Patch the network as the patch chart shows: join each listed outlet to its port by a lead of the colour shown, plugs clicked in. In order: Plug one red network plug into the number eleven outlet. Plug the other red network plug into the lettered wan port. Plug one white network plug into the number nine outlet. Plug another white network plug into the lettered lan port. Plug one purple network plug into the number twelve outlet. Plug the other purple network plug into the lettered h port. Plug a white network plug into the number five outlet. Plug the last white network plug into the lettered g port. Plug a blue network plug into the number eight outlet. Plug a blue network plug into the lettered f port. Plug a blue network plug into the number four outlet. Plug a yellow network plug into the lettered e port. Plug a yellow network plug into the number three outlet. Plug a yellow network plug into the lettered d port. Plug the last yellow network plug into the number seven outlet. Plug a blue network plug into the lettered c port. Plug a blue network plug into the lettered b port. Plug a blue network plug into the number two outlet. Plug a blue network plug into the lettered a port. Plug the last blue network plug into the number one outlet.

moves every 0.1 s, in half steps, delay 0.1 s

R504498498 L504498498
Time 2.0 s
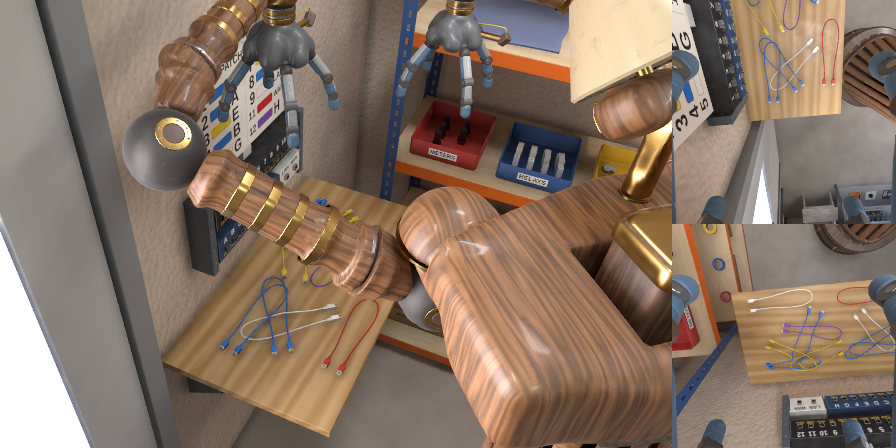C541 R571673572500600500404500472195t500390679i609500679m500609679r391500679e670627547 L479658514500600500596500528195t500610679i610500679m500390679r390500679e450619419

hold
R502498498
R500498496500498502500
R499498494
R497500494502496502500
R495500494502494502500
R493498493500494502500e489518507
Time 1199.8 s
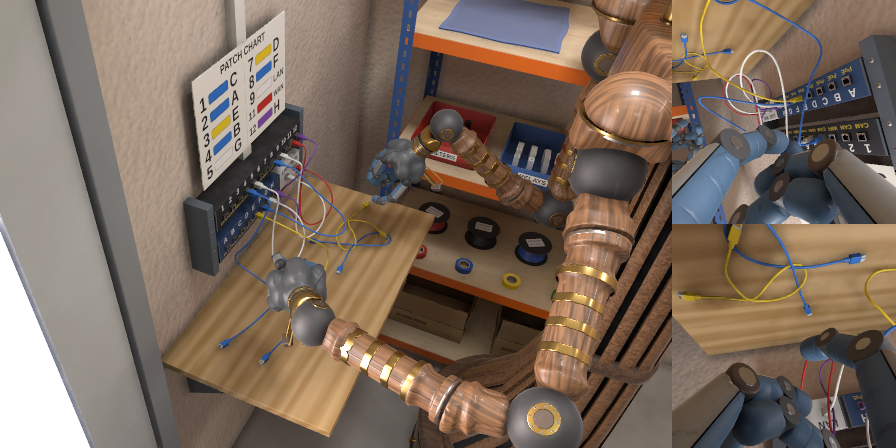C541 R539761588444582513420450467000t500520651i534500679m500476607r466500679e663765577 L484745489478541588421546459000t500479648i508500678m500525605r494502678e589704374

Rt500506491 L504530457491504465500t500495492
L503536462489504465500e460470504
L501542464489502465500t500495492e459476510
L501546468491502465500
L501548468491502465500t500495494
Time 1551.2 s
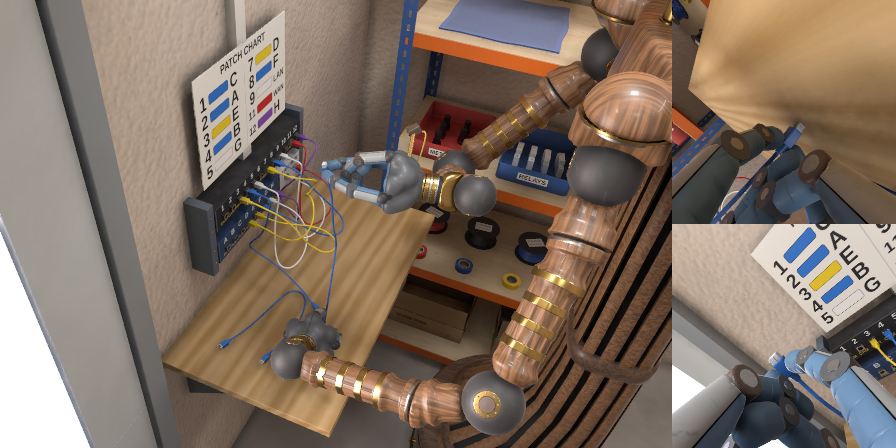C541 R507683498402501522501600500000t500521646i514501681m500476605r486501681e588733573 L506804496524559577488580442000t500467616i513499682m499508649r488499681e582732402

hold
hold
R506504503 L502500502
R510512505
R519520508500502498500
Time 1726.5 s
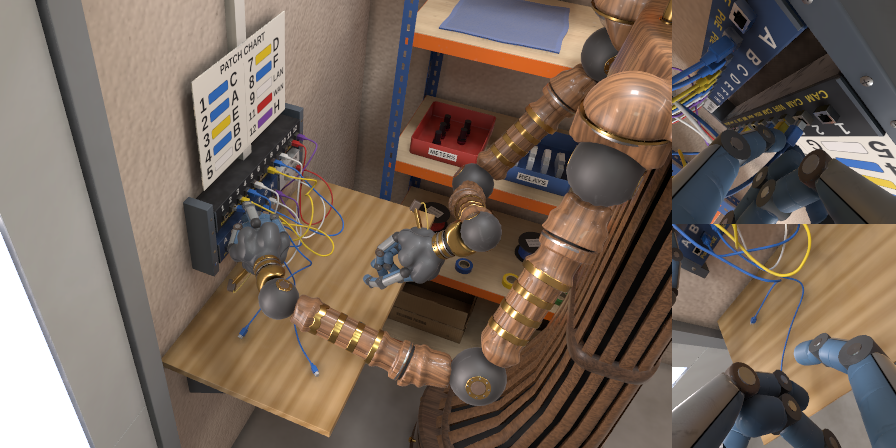C541 R534753499430567523561574471000t500516654i527500679m500477611r473500679e604746576 L459734523468501595405506468000t500467616i511499680m500508648r489499680e581746425

Rt500505493 L498498496500512504500
L498498498502510504500
L498500500502508504500
L498500500501506506500i496502496r505502496
Rt500504497 L498498500i496503497r506503496
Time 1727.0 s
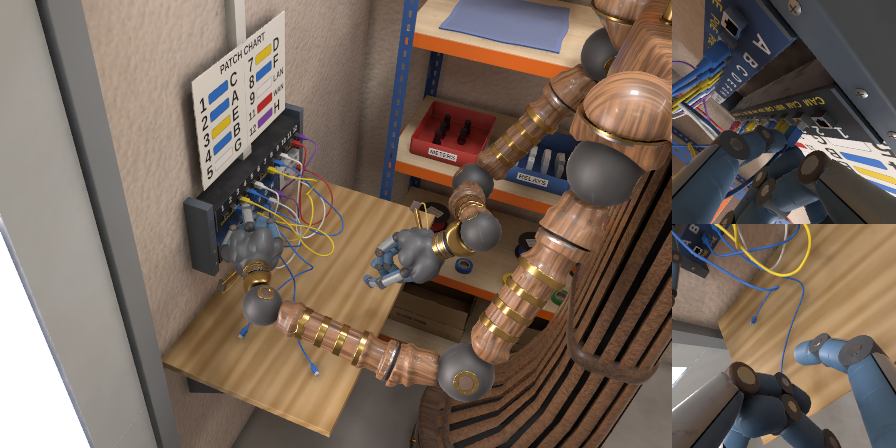C541 R534753499430567523561574471000t500518651i527500679m500476611r473500679e604746576 L459734522478499598403503478000t500467616i511498680m500508648r489498680e574743425

L500498502t500499504i495505496r507505495
Rt500504497 L500498502500500500500i490506493r511506493
Rt500503497 Lt500499506i487506492r513506492
Rt500503498 Li485506491r516505490
Rt500503498
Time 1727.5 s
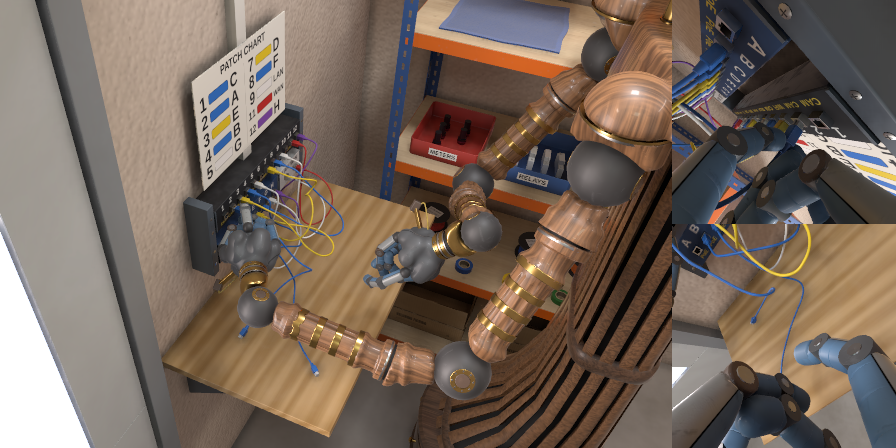C541 R534753499430567523561574471000t500518653i527500679m500476611r473500679e604746576 L458734522480498598402502480000t500467616i512501678m500508648r489501679e573742425

Rt500504497
Rt500505494
Rt500505493
hold
L499500506
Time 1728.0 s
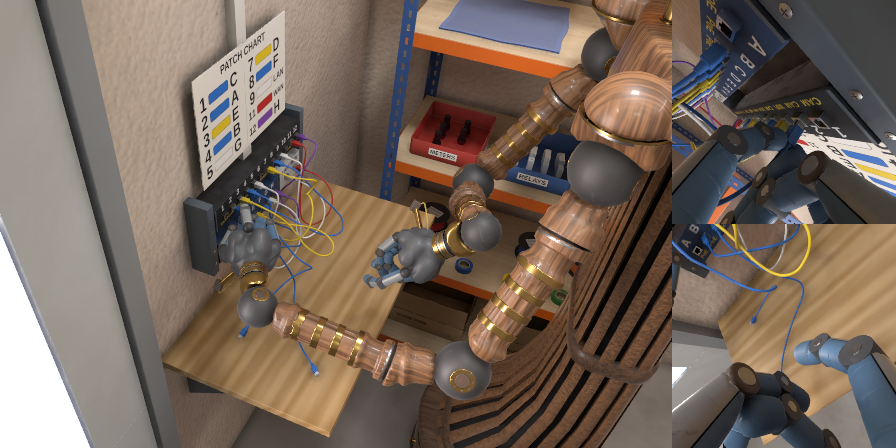C541 R534753499430567523561574471000t500518652i527500679m500476611r473500679e604746576 L458734522480498598402502480000t500467616i512502678m500508648r489502678e573742425

L497500506
L495498507
Rt500504497 L495498507i494498498r505498498
L493500507i491496497r507496497
Rt500504497 L493500507i492497498r510497496
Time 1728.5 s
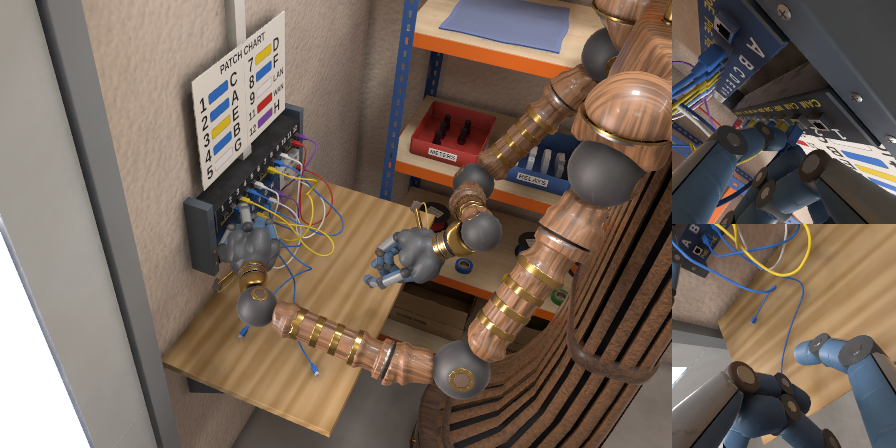C541 R534753498430567523561574471000t500518651i527500679m500476611r473500679e604746576 L458734522480498598402502480000t500467616i512500679m500508648r489500678e572742425

Rt500503498 L497498506t500499503i490501496r511501495
Rt500503498 Li488507494r513507494
Li485512491r515512491
Rt500505494
Rt500505493
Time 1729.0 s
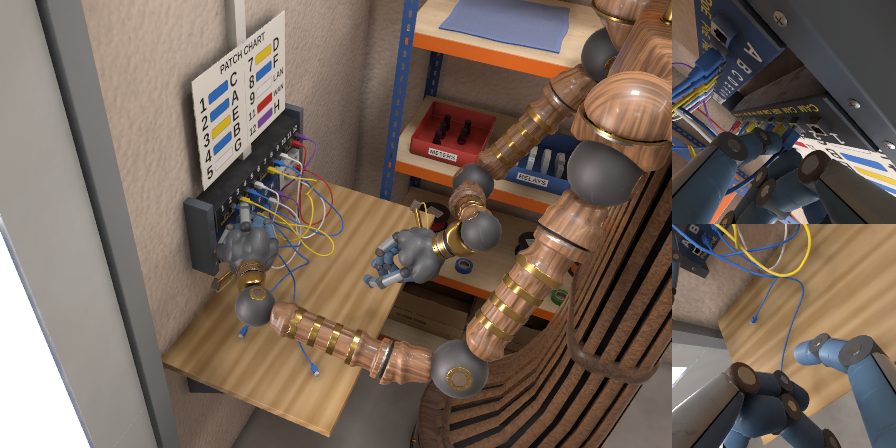C541 R534753499430567523561574471000t500517654i527500679m500476611r473500679e604746576 L457734523480498598402502480000t500467616i511495680m500508648r489495680e571741425

Lt500499505i495503496r506502496
Lt500499506i494503496r509502494
Li493504495r511503493
Li489506493r515505491
Rt500504497 Lt500499503i486508491r515507491
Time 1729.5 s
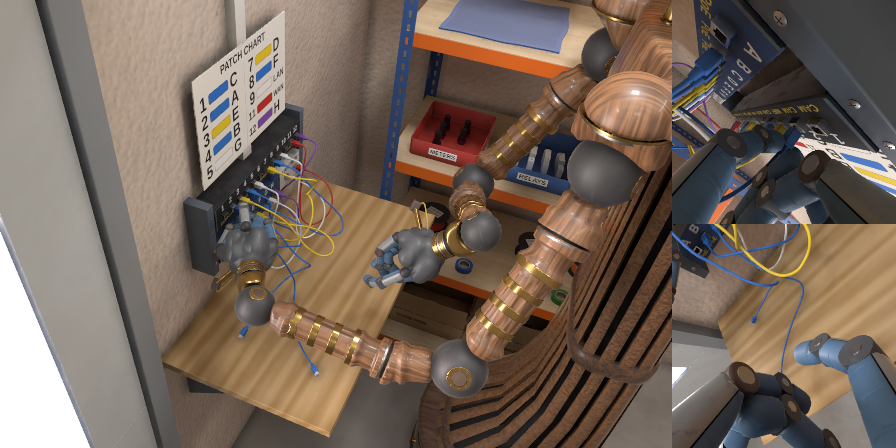C541 R534753499430568523561574471000t500518651i527500679m500476611r473500679e604746577 L457734523480498598402502480000t500467616i511498679m500508648r488498679e571741425

Li485509491r515509491
Rt500504498
Rt500503498
Rt500503498
hold
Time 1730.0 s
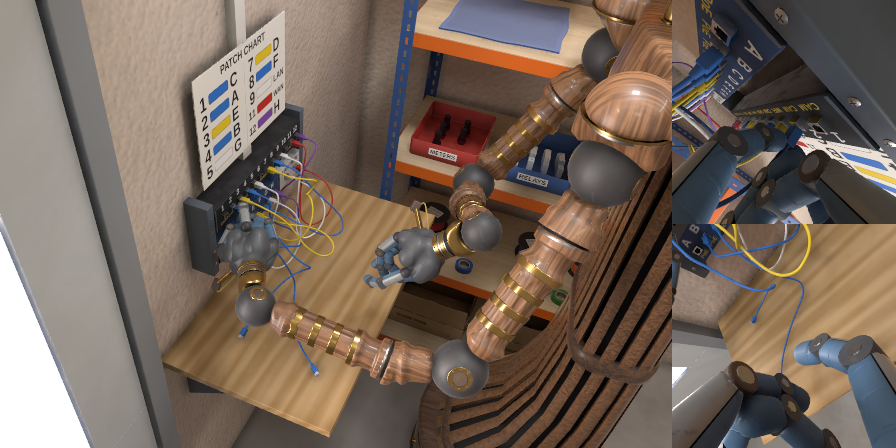C541 R534753499430567523561574471000t500517654i527500679m500476611r473500679e604746576 L457734523480498598402502480000t500467616i511501678m500508648r489501679e572741425

Rt500505494 Lt500499506i487499492r513499492
Rt500505493 Li484498490m500509491r516498490
hold
Lt500499503i484501490r516501490
R504498502 Li484504490r516505490
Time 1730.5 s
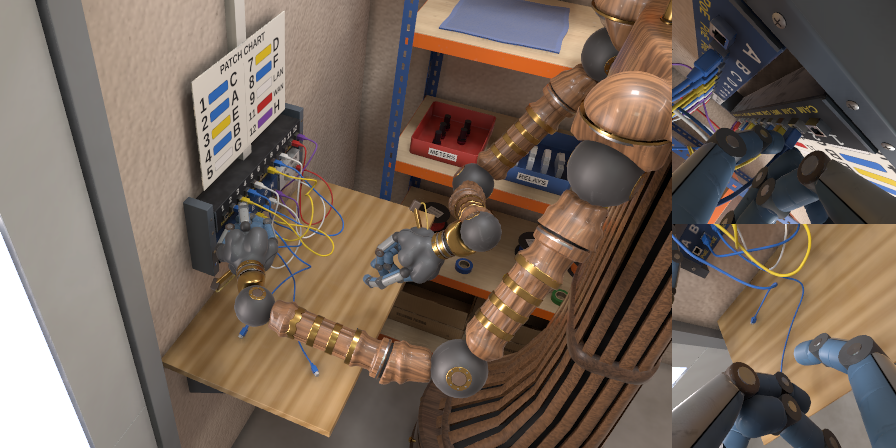C541 R534753499430568523561573471000t500518651i527500679m500476611r473500679e604746577 L457734523480498598402502480000t500467616i511497678m500508648r489497678e571741425

Li484507490r516508490
Rt500504497
hold
Rt500503498
Rt500503498
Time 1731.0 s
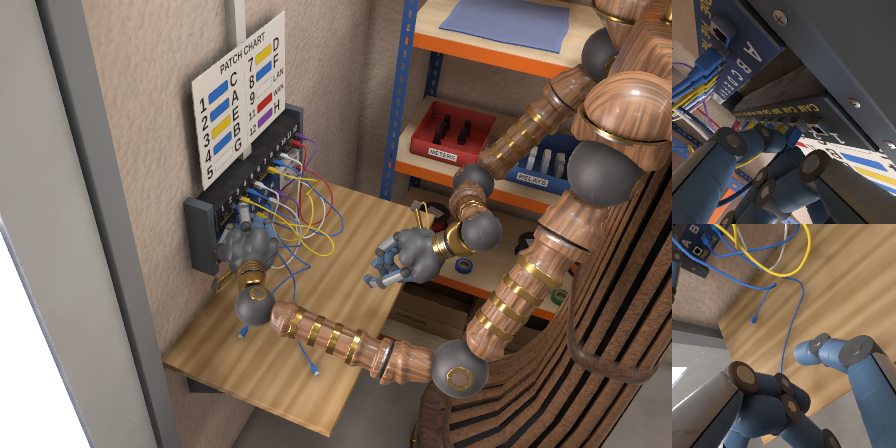C541 R534753499430567523561574471000t500518652i527500679m500476611r473500679e604746577 L457734523480498598402502480000t500467616i511499678m500509648r489500678e571741425

Rt500503498
Rt500504497
Rt500505494
Rt500505493
L494498505
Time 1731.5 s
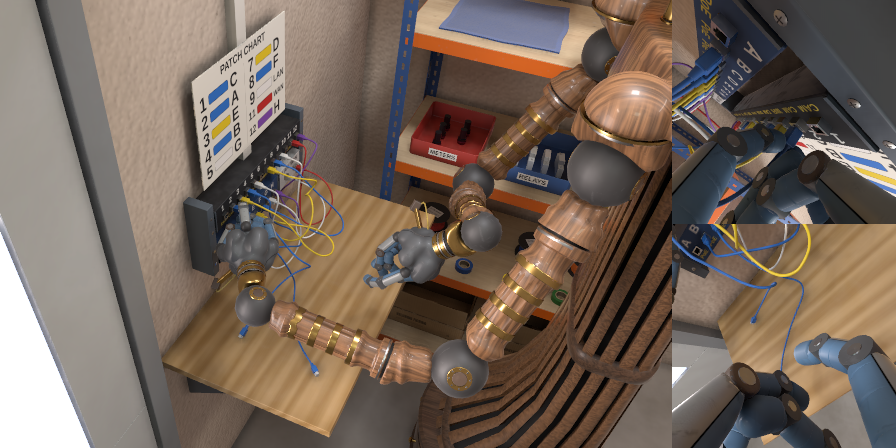C541 R534753499430567523561574471000t500517654i527500679m500477611r473500679e604746577 L457734523480498598402502480000t500467616i511499678m500509647r489500678e571741425

L492498505
L490498505
L488498505
Rt500504497 L486500505
L487500507t500498506i491504495r510503495
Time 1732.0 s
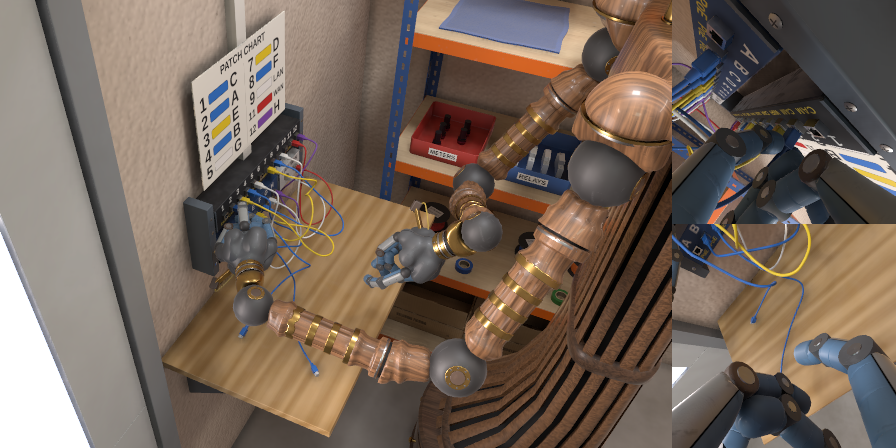C541 R534753499430567523561574471000t500518651i527500679m500476611r473500679e604746577 L456734523480498598402502480000t500467616i511497678m500509647r489497678e570741425

Rt500503497 L489498507i485508492r515507491
Rt500503498 Lt500499504i485512491r516512490
Rt500503498 Lt500499503i484512490m500509492r516512490
hold
Rt500505494 L495498507t500499504
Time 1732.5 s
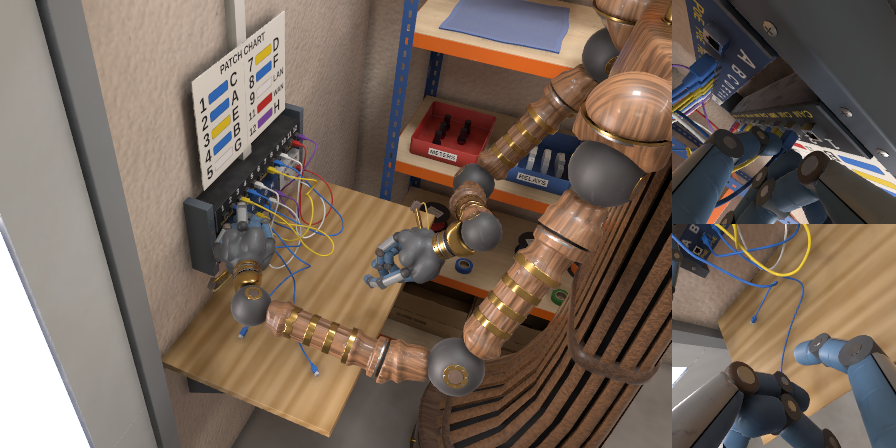C541 R534753499430567523561574471000t500517654i527500679m500476611r473500679e604746577 L455734523480498598402502481000t500467616i511495678m500508648r489494678e569740426

Rt500505493 L497498506
L500498504
L506498503
L508498501
L508498501
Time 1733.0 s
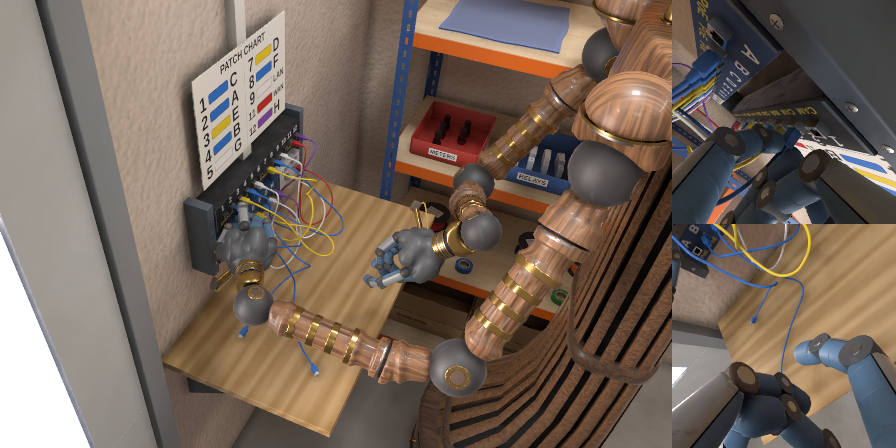C541 R534753499430567523561574471000t500518651i527500679m500476611r473500679e604746577 L456734523480498598402502480000t500467616i511498678m499508648r489498678e571741425

Rt500504497 L506498501
hold
Rt500503498
Rt500503498
Rt500503498
Rt500504497 Lt500499506i508500501r492500501
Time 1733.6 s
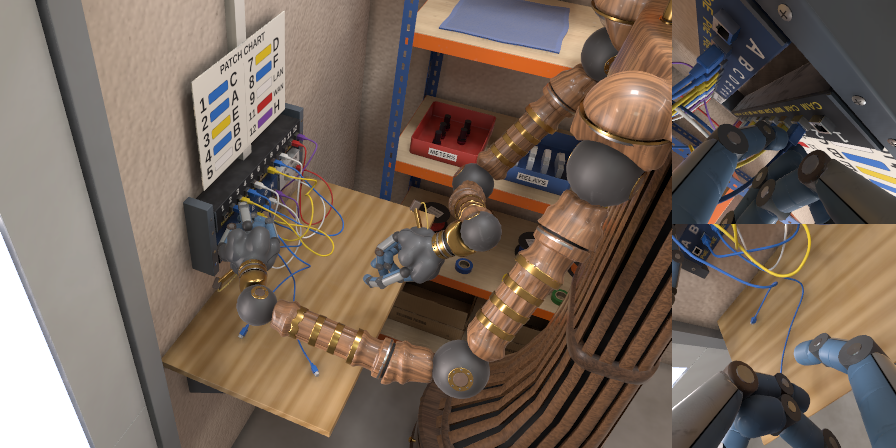C541 R534753499430567523561574471000t500517653i527500679m500476611r473500679e604746577 L458734523480498598402502480000t500467616i511503678m499508648r489503678e572742425

Rt500505494
Rt500505493
Li508500501r492500501
Lt500499504i503498500r495499500
Lt500499503i501498500r498498500
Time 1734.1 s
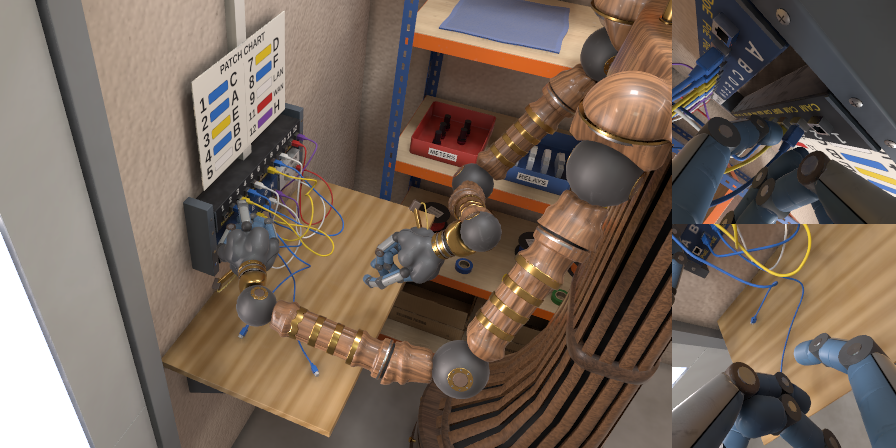C541 R534753499430568523561574471000t500518651i527500679m500476611r473500679e604746576 L457734523479498598402502479000t500467617i519503679m499508648r481503679e572742425

Rt500504497 Li499498500r501498500
hold
Rt500503497 Lt500499504i499499500r501499500
Rt500503498 Lt500499505
hold
Rt500503499
Rt500504497
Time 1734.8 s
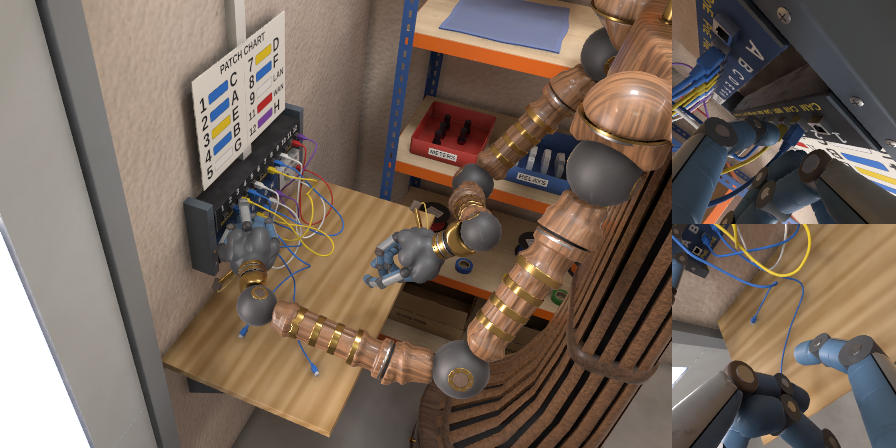C541 R534753499430568523561574471000t500517654i527500679m500476611r473500679e604746576 L457734523479498598402502479000t500467616i520500679m499508648r480500679e572742425

Rt500505494 L506498497t500499503
Rt500505493 L507498491
Rt500505493 L508498481
L511498469t500499504
L512498453
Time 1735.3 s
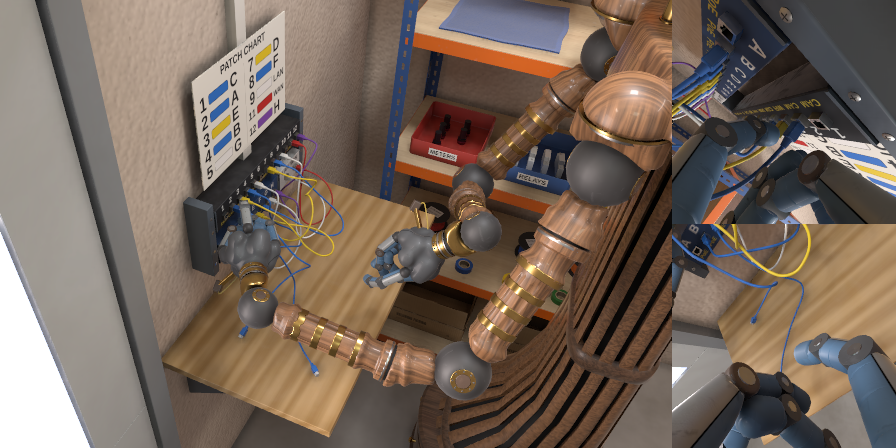C541 R534753499430568523561574471000t500518651i527500679m500476611r473500679e604746576 L458734521479498598402502479000t500467616i520500679m499508648r480500679e574742424

L510496437t500499505
Rt500504497 L511496425500502498500
L515498418497502494500
Rt500503498 L521500418495500488500
Rt500503498 L527500421492500481500t500499503
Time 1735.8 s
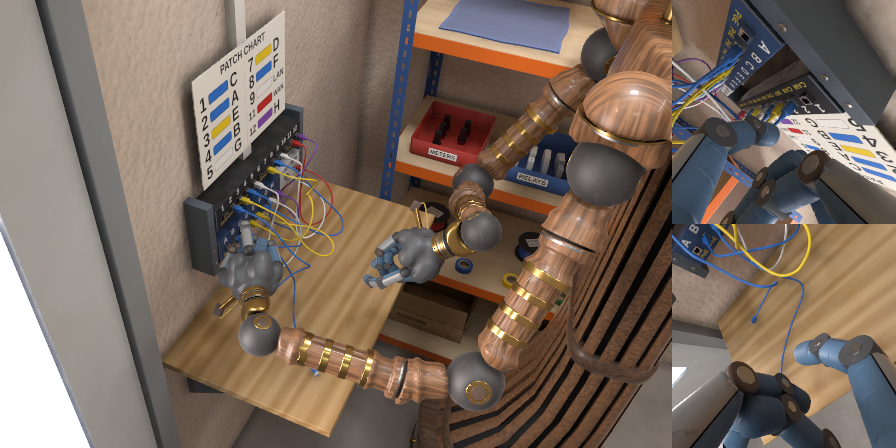C541 R534753499430568523561574471000t500518652i527500679m500476611r473500679e604746576 L461734504479499598402503479000t500467616i520500679m499508648r480500679e579742418

Rt500503498 L533500425492502475500
L538500426489502471500
Rt500505494 L542502430487502467500
Rt500505493 L544502430487502465500t500499504
L540504434487502465500t500499505
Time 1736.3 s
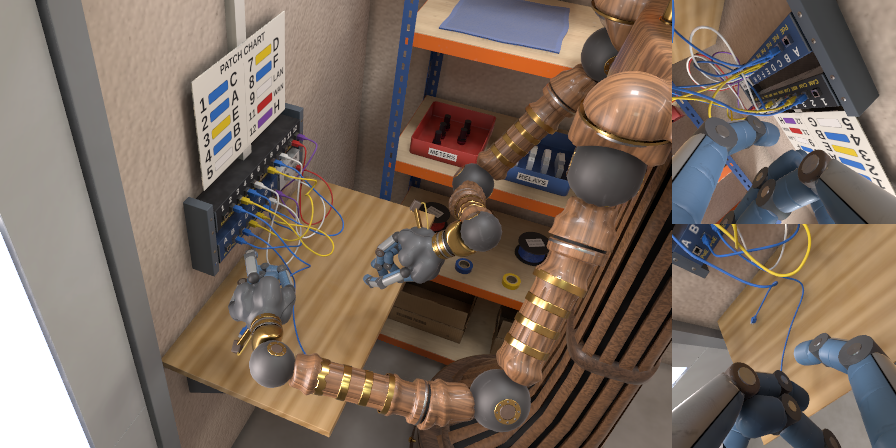C541 R534753499430567523561574471000t500517654i527500679m500476611r473500679e604746577 L470736481480513597406526478000t500467616i520500679m499508648r480500679e588738406

L537510441487502465500t500499506
L533514447487502465500
L528520455487502465500
Rt500504497 L523524462487502465500t500499503
L519528468487502467500
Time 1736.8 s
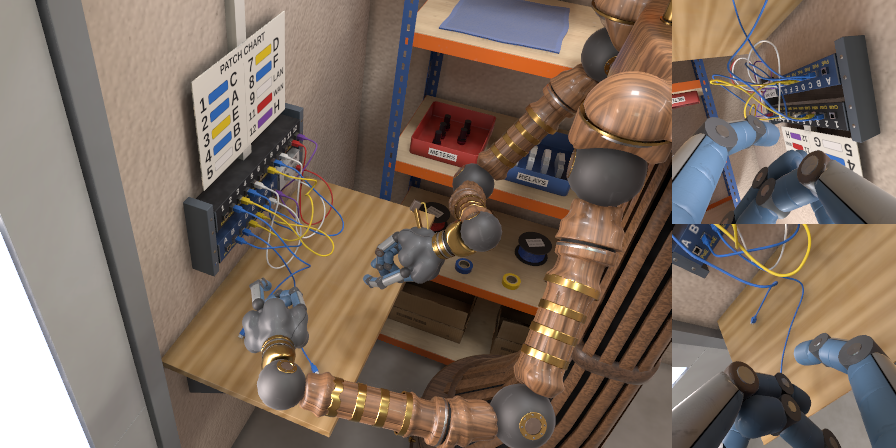C541 R534753499430567523561574471000t500518651i527500679m500476611r473500679e604746577 L479740465486528595418551473000t500467616i520500679m499508648r480500679e592730394

Rt500503498 L519532470487502467500
Rt500503498 L519532470487502465500
Rt500503498 L519532470487500465500t500499504
L520532472487500467500t500499505
Rt500505494 L517532470487502467500t500499505
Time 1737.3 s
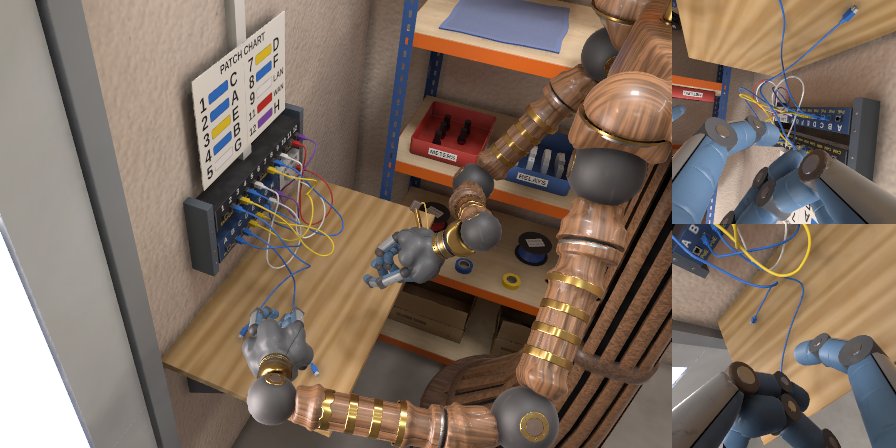C541 R534753499430567523561574471000t500517654i527500679m500476611r473500679e604746577 L484750455500542591441573466000t500467616i520500679m499508648r480500679e589722387

Rt500505493 L517532470487502465500t500499506
L517532470487500465500
L517532470487500465500t500499503
L518530472487502469500
L516526478490502473500
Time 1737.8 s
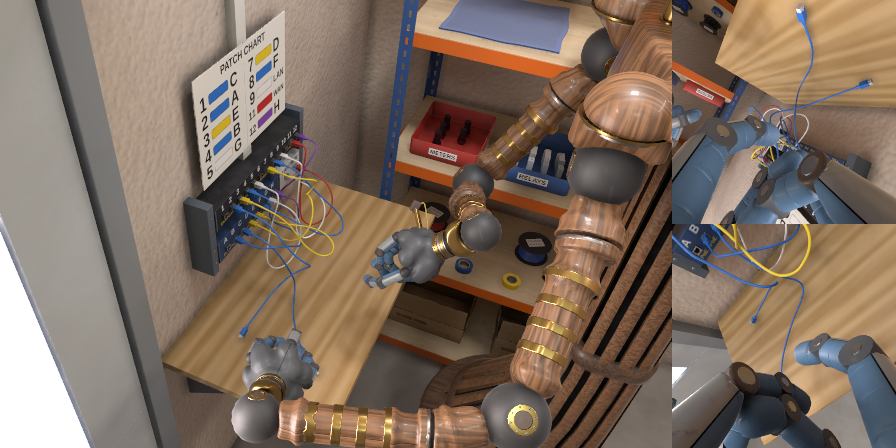C541 R534753499430567523561574471000t500518651i527500679m500476611r473500679e604746577 L489759447514549586465584458000t500467616i520500679m499508648r480500679e582714384

Rt500504497 L515520483490500479500
L511514487493500485500t500499504
Rt500503498 L507506491495500490500t500499505
Rt500503498 Lt500499505
Rt500503498 Lt500499506
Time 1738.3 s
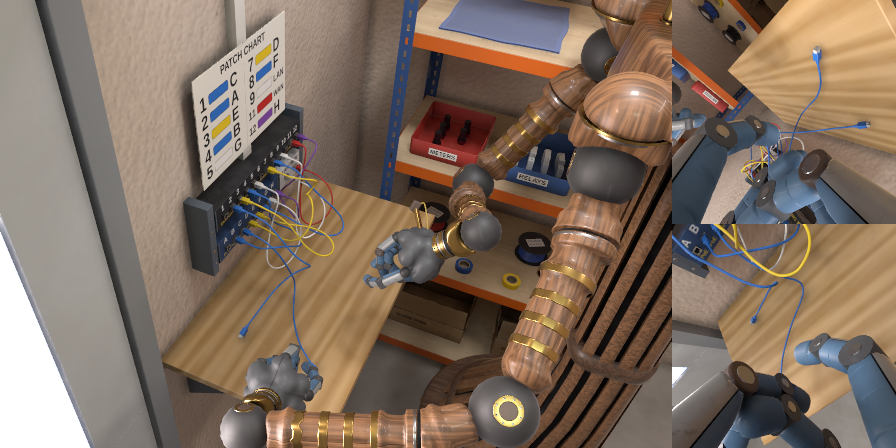C541 R534753499430567523561574471000t500518653i527500679m500476611r473500679e604746577 L492766441526551582484586451000t500467616i520500679m499508648r480500679e577710384

Rt500504497
Rt500505494 L502498502t500499503
Rt500505493 L501500506498500502500
L497502512494500503500
L494504521489502507500
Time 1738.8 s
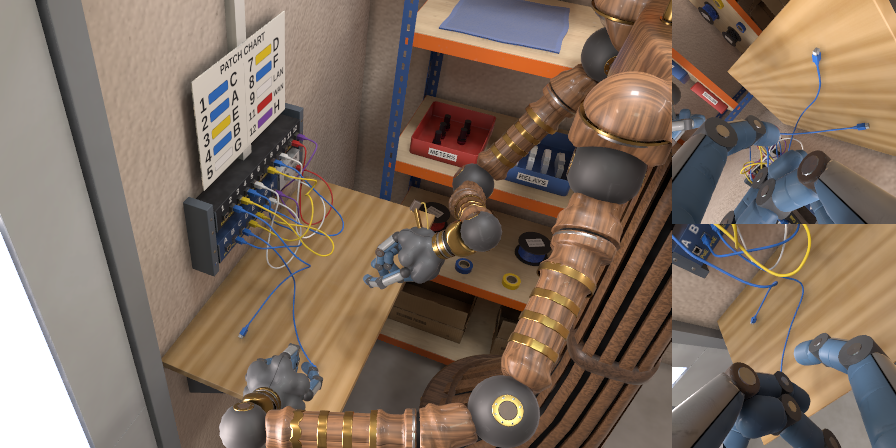C541 R534753499430567523561574471000t500518652i527500679m500476611r473500679e604746577 L492766441526552582484585451000t500467616i520500679m499508648r480500679e577710384

L487506531483502512500t500499504
Rt500504497 L482510542477500514500t500499505
L478514550473500516500t500499505e486494503
Rt500503498 L475516556472500519500t500499506e480494506
L475518558470500519500e474488506
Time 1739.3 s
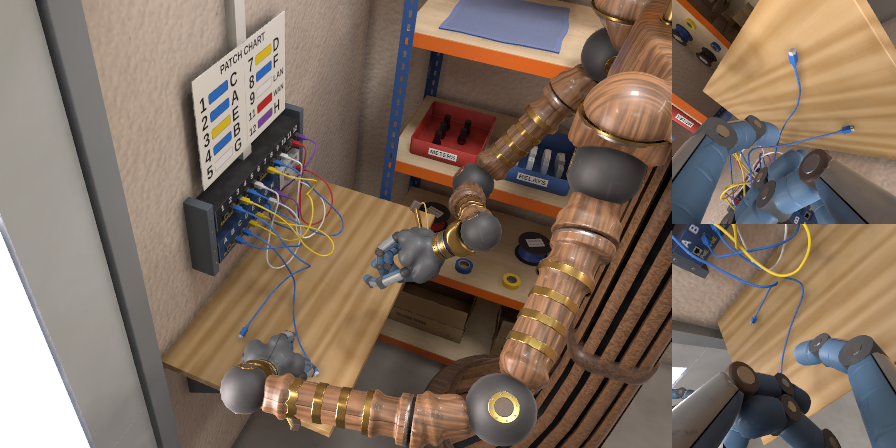C541 R534753499430567523561574471000t500518652i527500679m500476611r473500679e604746577 L488769449521566572476575439000t500467616i520500679m499508648r480500679e575708384

Rt500503498 L475516556468500519500t500499503e471482509
Rt500503498 L475516556470502521500
Rt500504497 L475516556470502521500
Rt500505494 L475518556470500519500
Rt500505493 L475518558472500519500t500499504
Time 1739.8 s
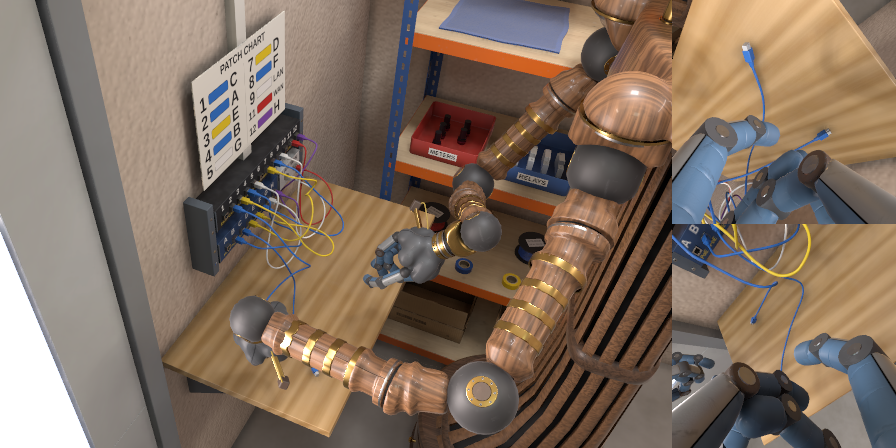C541 R534753499430567523561574471000t500517654i527500679m500476611r473500679e604746577 L479776463509586550464549421000t500467616i520500679m499508648r480500679e567704386

L477520558473500516500t500499505
Rt500504495 L479522558473500516500t500499506
L481524560477500516500
L481524562479500514500
L481524562479500514500t500499503
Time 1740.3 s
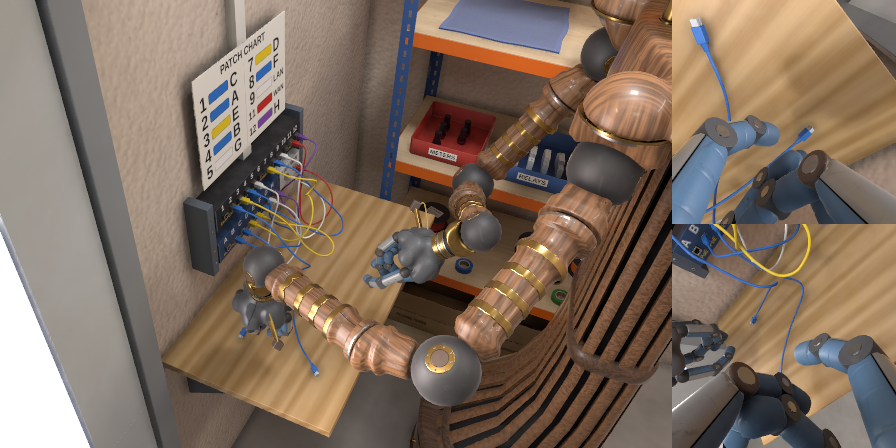C541 R534753499430568523561574471000t500518651i527500679m500476611r473500679e604746577 L471783480493597523457518411000t500467616i520500679m499508648r480500679e553699395

Rt500504497 L483526560479502514500
Rt500503498 L483528554483502512500
L484528546487500509500
Rt500503498 L485530533489500507500t500499504
Rt500503498 L484526524492500505500t500499505
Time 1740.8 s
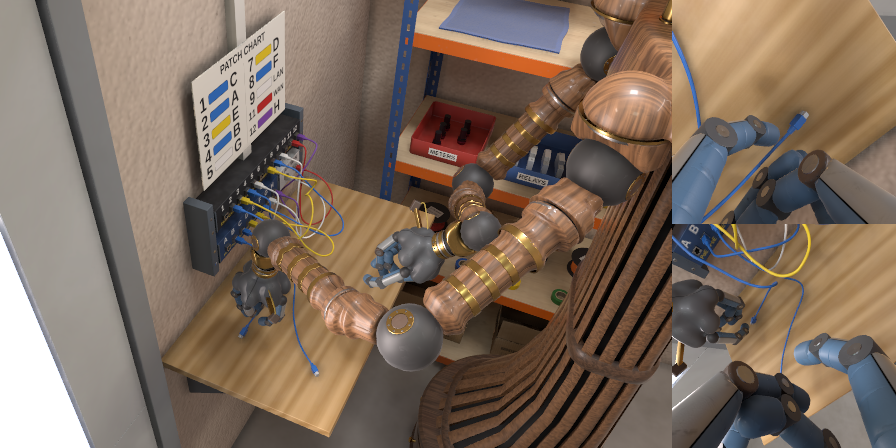C541 R534753499430568523561574471000t500518653i527500679m500476610r473500679e604746576 L465791494484598508456500410000t500467616i520500679m499508648r480500679e540699411

Rt500504497 L487522513t500499505
Rt500505494 L491518507t500499506
Rt500505493 L494512505500500502500
L498506504t500499503
Rt500504495
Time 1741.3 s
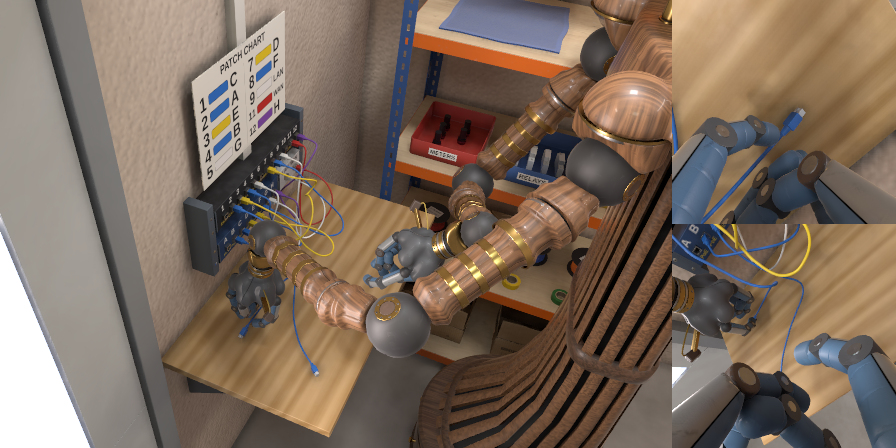C541 R534753499430567523561574471000t500518652i527500679m500476611r473500679e604746576 L461798498482598503456495411000t500467616i520500679m499508648r480500679e537701418

hold
hold
Rt500504497 L502502502t500499504
L500506502500498502500t500499505
Rt500503498 L500512500498496504500t500499505
L500516500498496504500t500499506
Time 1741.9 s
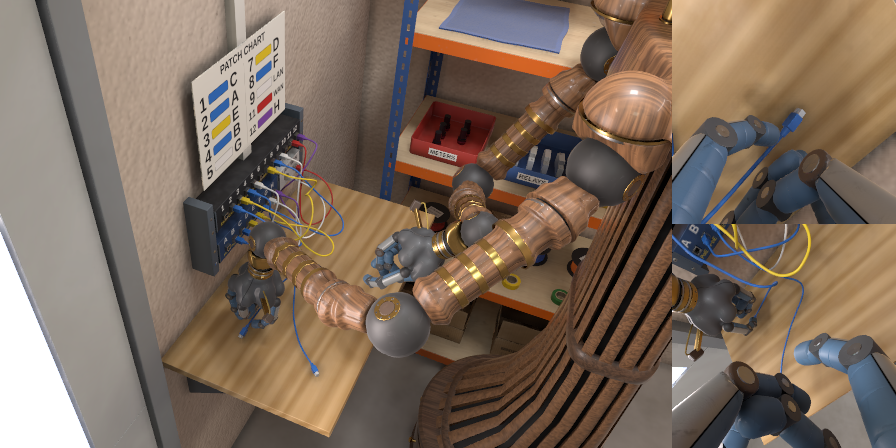C541 R534753499430567523561574471000t500518652i527500679m500476610r473500679e604746576 L460799498481598503456494410000t500467616i520500679m499508648r480500679e538702419

Rt500503498 L498518502500498504500
Rt500503498 L498518502500498504500t500499503
Rt500504497 L500516500
Rt500505494 L500512500500498502500
Rt500505493 L500506500
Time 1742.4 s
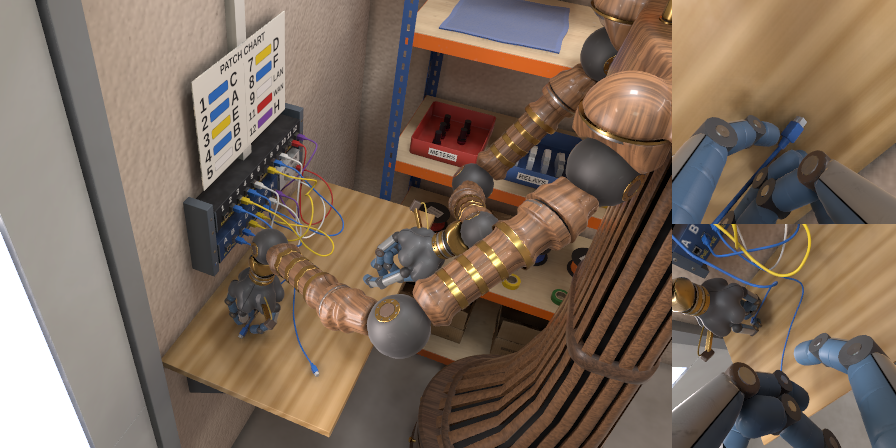C541 R534753499430568523561574471000t500517654i527500679m500476611r473500679e604746576 L459805498478598502459493409000t500467616i520500679m499508648r480500679e538705420

L502502502t500499504
Rt500504495 L502500502t500499505
Lt500499505
Lt500499506
hold
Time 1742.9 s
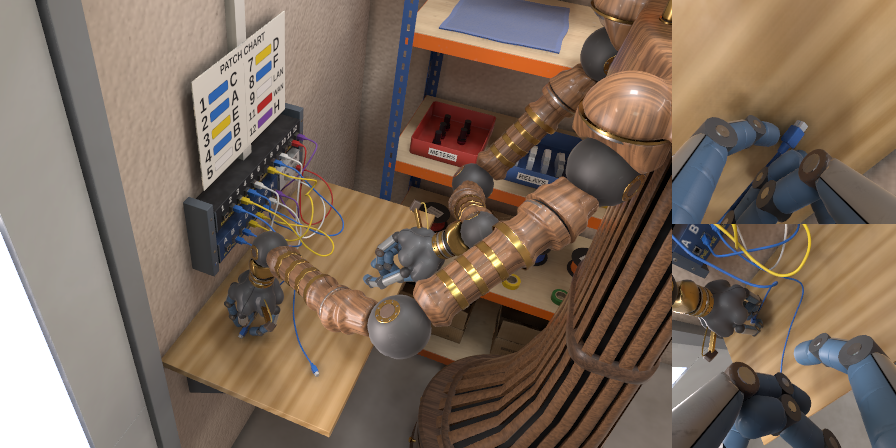C541 R534753499430567523561574471000t500518651i527500679m500476611r473500679e604746576 L459806498477597502459493409000t500467616i520500679m499508648r480500679e539706421

Rt500503497 Lt500499503i492500499r508500499
Rt500503498
Li492500499r508500499
Rt500503498 Lt500499504i492500499r508500499
Rt500503498 Li492500499r508500499
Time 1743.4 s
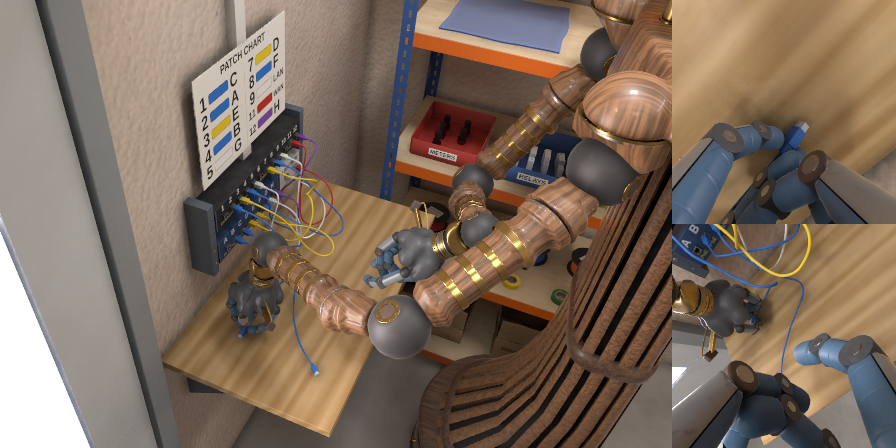C541 R534753499430567523561574471000t500517653i527500679m500475610r473500679e604746576 L459806498477597502459493409000t500467616i513500678m499508648r486500678e539706421

Lt500499506i492499499r508499499
Rt500505494 Li491499497r509499498
Rt500505493 Lt500499506i486499493r513499494
Li486500492r515500492
Lt500499503i487501492r512501493
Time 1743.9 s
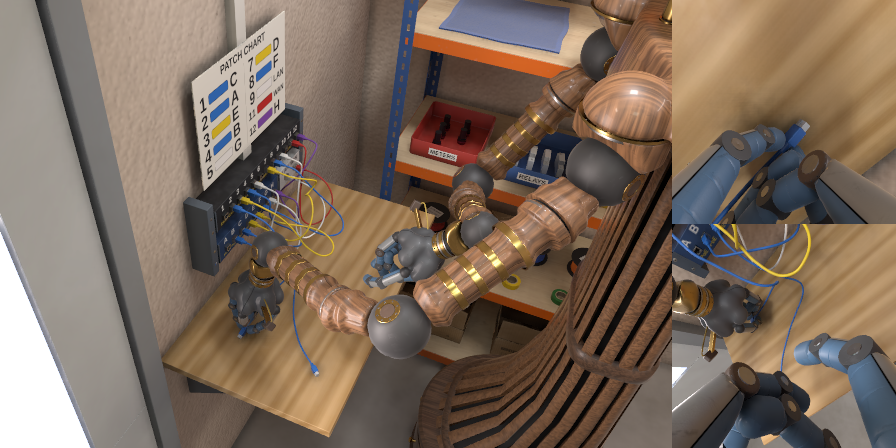C541 R534753499430567523561574471000t500518652i527500679m500476611r473500679e604746576 L459806498477597502459493409000t500467616i511499681m499508648r488499681e539706421

hold
hold
Rt500504497 L504494500
L508490497
Rt500503498 L510486497
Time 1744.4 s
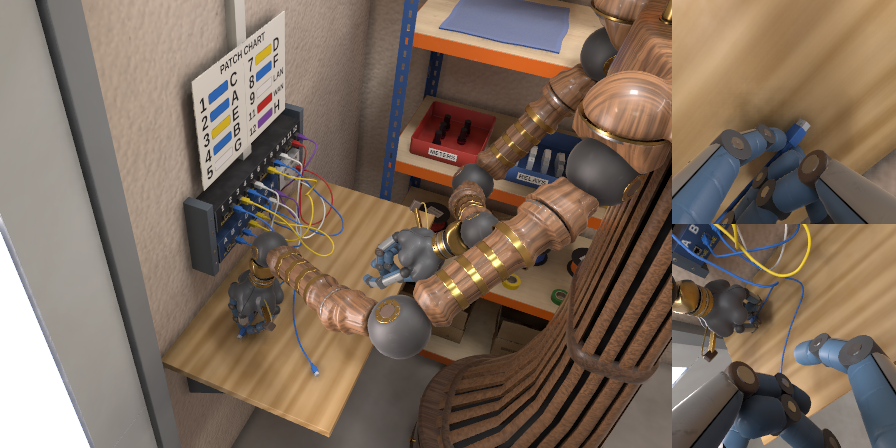C541 R534753499430568523561574471000t500518651i527500679m500476610r473500679e604746576 L459806498477597502459493409000t500467616i511500680m499508648r488500681e539706420

L514480495502502502500
Rt500503498 L517474490506504503500
Rt500503498 L521470486510506505500
L524466482517510509500
Rt500505494 L526464478521512512500
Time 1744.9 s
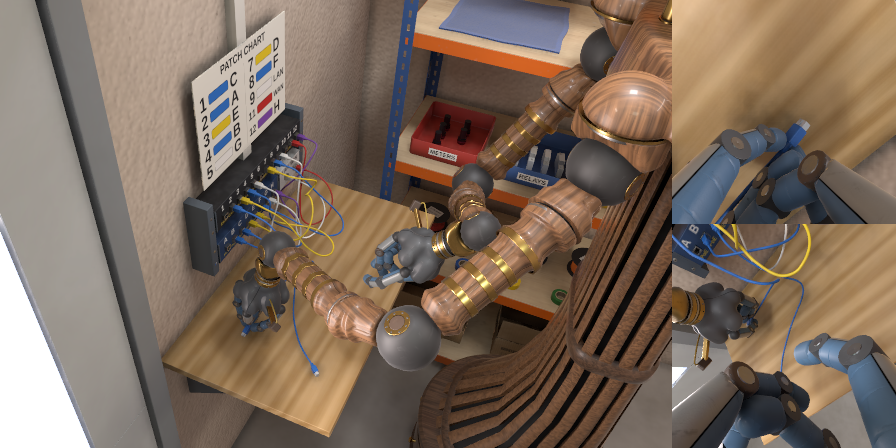C541 R534753499430568523561573471000t500517654i527500679m500476611r473500679e604746576 L462801496475597507457496410000t500467616i511500680m499508648r488500681e543705412

Rt500505493 L528464475525514514500
L528464475529516515500
L526462476529516515500
L524464478529516515500
L522468482529516513500
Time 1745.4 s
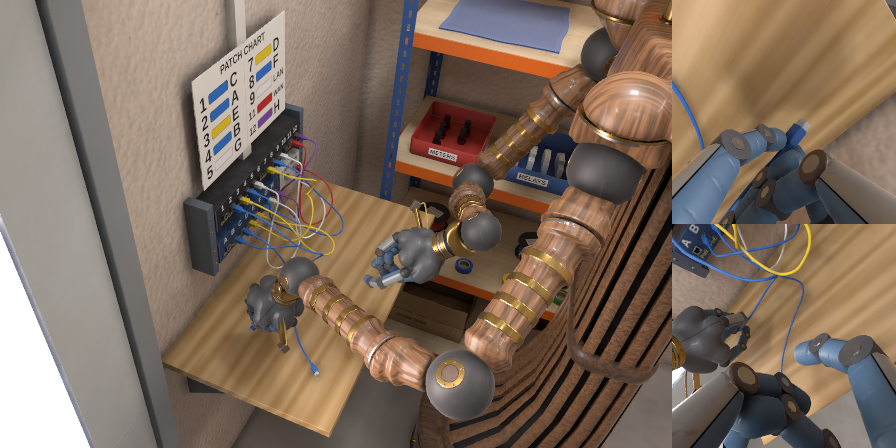C541 R534753499430567523561574471000t500518651i527500679m500476611r473500679e604746577 L469790490465587534445510417000t500467616i511500680m499508648r488500681e563708392

Rt500504497 L521468484527516514500
L519470486527516516500
Rt500503498 L517472490529516515500
Rt500503498 L515474491529516515500
Rt500503498 L515474491529516515500
